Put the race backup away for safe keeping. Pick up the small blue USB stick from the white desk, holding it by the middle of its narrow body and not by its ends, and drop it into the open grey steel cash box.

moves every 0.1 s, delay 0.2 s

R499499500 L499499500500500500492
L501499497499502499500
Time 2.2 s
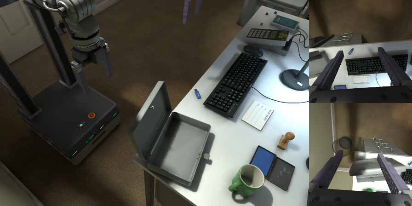C554 R458625355500600500559500581080e437563369 L536625446500600500559500581080e513563455

L503499491498505498483
L507498483497509496500
L511498475495514494478
L513497471494517493500
L513497469493518494487
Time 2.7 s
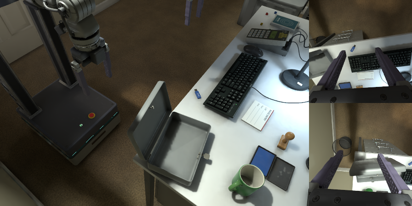C554 R458625355500600500559500581080e437563368 L539625440505600495569500573059e513563452

L513496468493518494500
L513495469492517495492
L512494469492517495500
L512494469491517495500
L511493469492517496500
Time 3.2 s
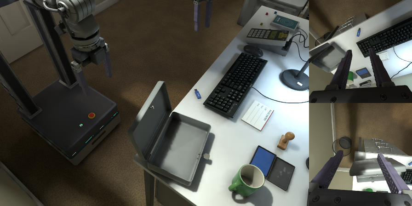C554 R458625355500600500559500581080e437563368 L546624423511597480588500548039e517563446

L510493471492516497500
L508494477493513498500
L505495485495509498500
L502496492497505499500
hold
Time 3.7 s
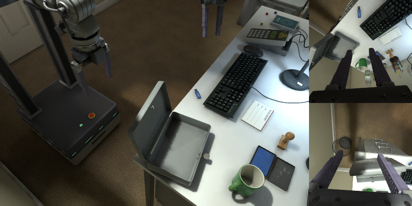C554 R458625355500600500559500581080e437563368 L551621410509594466597500524039e523563442

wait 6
L499499501
R500501501 L499501501
R500505501e500506500 L499505500e500506500
R499510500e500511500 L499510500e500511500
R499515500e500516500 L499514500e500516500
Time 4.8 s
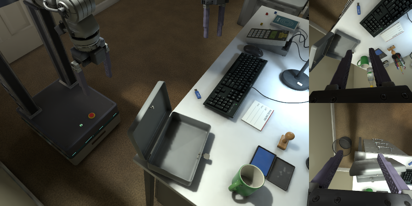C554 R458626355500600500559500581080e437564369 L551622410508593464597500523039e523564442

R499519500e500520500 L499518500e500520500
R499523500e500522500 L499522500e500522499
R499526500e500523500 L499526500e501523497
R500528500e500524500 L499528500e501524497
R500528500e500523500 L500527500e501523498
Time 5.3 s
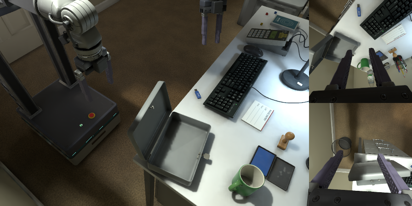C554 R458635355500600500559500581080e437574369 L551631409508593465597500523039e523574442

R499528501e500523500 L500527500e501523499
R499529501e499523500 L499528501e500523499
R499529500e500523500 L499527500e500523499
R500529500e500523500 L499527500e500523500
R499528500e500523500 L499527500e500523500
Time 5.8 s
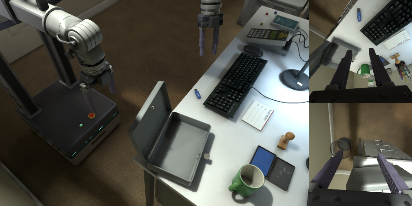C554 R458648355500600500559500581080e437586369 L551644410508594466597500523039e524586441

R499528500e500523500 L499527501e500523500
R499528500e500523500 L500527500e500523500
R500528500e500523500 L500527500e500523500
R500528500e500523500 L499527500e500523500
R499529501e500523500 L499527500e500523500
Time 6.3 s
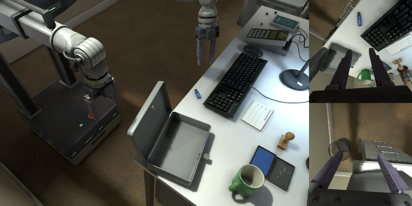C554 R458660355500600500559500581080e437599368 L551657409508594466597500523039e524599441

R499528501e499523500 L499527500e500523500
R499529500e500523500 L499528500e500523499
R500529500e500523500 L499527501e500523500
R499529500e500523500 L500527501e500523500
R499528500e500523500 L500526500e500523500
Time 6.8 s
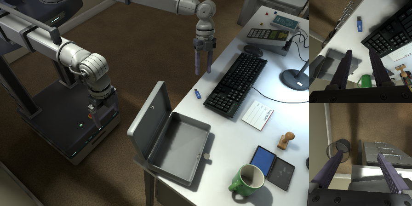C554 R458673355500600500559500581080e437611368 L551669409508594466597500523039e523611441

R499529500e500523500 L500527500e500523499
R500528500e500523500 L499527500e500523500
R500529500e500523500 L499527500e500523499
R500528501e500523500 L499527500e500523500
R499527501e500523500 L499526500e500523500
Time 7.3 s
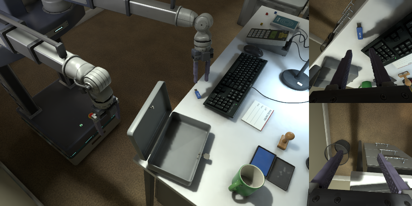C554 R458685355500600500559500581080e437624368 L551682410508594466597500523039e524624441

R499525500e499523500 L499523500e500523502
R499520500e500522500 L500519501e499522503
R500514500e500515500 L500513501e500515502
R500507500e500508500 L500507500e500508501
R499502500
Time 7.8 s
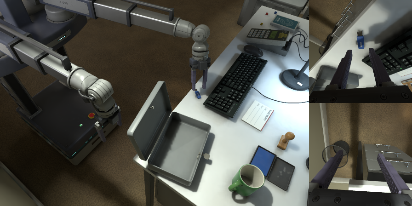C554 R458697355500600500559500581080e437635369 L551693410508593465597500523039e523635442

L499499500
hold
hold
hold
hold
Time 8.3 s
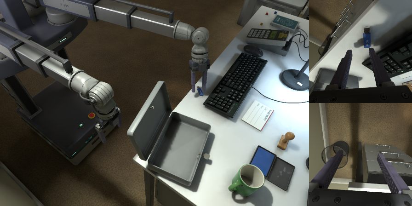C554 R458699355500600500559500581080e437636368 L551694409508593464597500523039e523636442

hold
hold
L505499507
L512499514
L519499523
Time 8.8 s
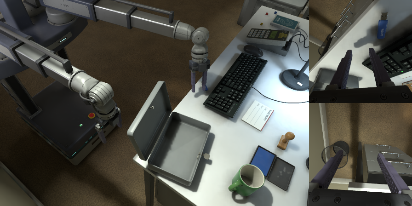C554 R458699355500600500559500581080e437636368 L551694410508593464597500522039e524636443

L523499526500501500500
L520498523
L513498515
L505498507
hold
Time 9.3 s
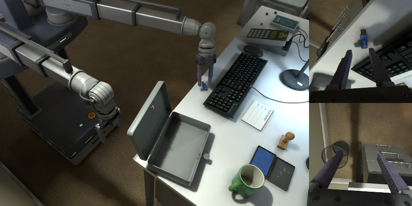C554 R458699355500600500559500581080e437636368 L561694420508593464598500522039e533636452

hold
hold
R500501500 L499501500
R500508500e500509500 L499507500e500509500
R499515500e500516500 L499514500e500516501
R499518500e500519500 L500517500e500519501
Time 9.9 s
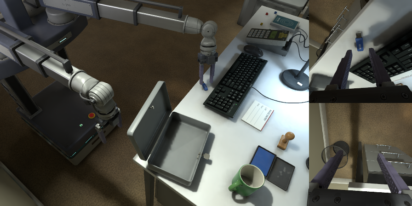C554 R458699355500600500559500581080e437637368 L562695421508593464598500522039e533637452

R499514500e500516500 L500514500e500516501
R500507500 Le500508501
hold
R500499500 L500499500
R499500500
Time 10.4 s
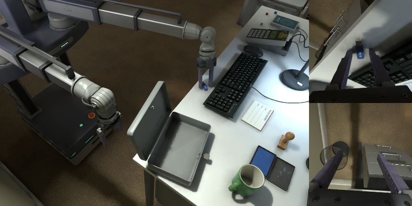C554 R458705355500600500559500581080e437642368 L562701421508593464598500522039e533642452

hold
hold
hold
L499499500500500500494
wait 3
L500499500500500500494
hold
